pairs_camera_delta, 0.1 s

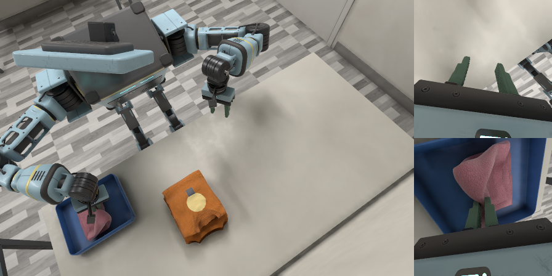R -427 267 928, -19 55 82, -83 36 -43, 8. L 50 -103 943, 10 58 81, -90 -30 33, 50. Base. Camera 999, -7 -43 -90

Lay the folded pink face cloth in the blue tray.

R: position x=+10 y=+0 z=+15 rotation rx=+0.8 ry=+0.9 rz=-0.8 grip=-4 | L: position x=+0 y=+0 z=+0 | base forward=+0 left=+0 turn_left=+0.0
